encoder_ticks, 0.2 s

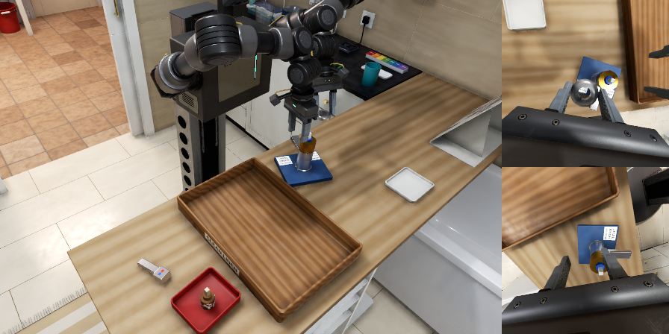R joints 131 11 -109 105 -69 33 110, 477 -72 1058, 6 1 -100, -96 26 -5, 58. L joints 135 17 -107 122 -61 13 -6, 470 72 1072, 34 -15 -93, -41 -91 0, 49. Torso joints 653. Base. Camera 1000 -842 1728, -51 54 -67, 70 71 5
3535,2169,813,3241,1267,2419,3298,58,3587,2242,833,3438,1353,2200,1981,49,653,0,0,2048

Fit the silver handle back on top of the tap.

3562,2275,776,3331,1280,2373,3113,58,3570,2183,846,3384,1379,2196,1936,39,653,0,0,2048
